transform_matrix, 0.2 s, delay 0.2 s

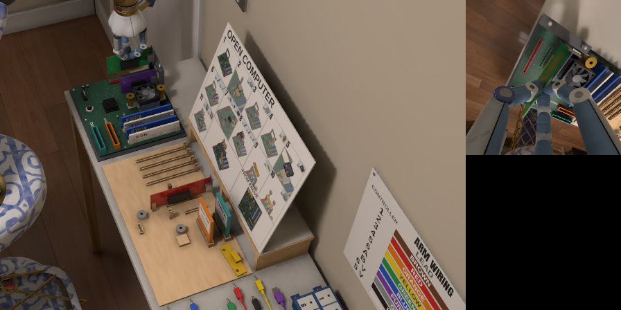R 523 271 136, 0 0 -100, 1 -100 0, 0, tips 0 -8 146, 5 4 146, -6 4 145. Base. Camera 121 -1083 1516, 29 55 -78, 91 -40 6
matrix: 1.000 0.007 0.003 0.523 0.007 -1.000 0.002 0.271 0.003 -0.002 -1.000 0.136; gripper: 0.000; thumb: 0.000 -0.008 0.146; index: 0.005 0.004 0.146; middle: -0.006 0.004 0.145
base: 0.000 0.000 0.000

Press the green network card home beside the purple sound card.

matrix: 1.000 0.007 0.007 0.523 0.007 -1.000 0.007 0.271 0.007 -0.007 -1.000 0.094; gripper: 0.032; thumb: 0.000 0.018 0.129; index: -0.023 -0.014 0.119; middle: 0.023 -0.014 0.119
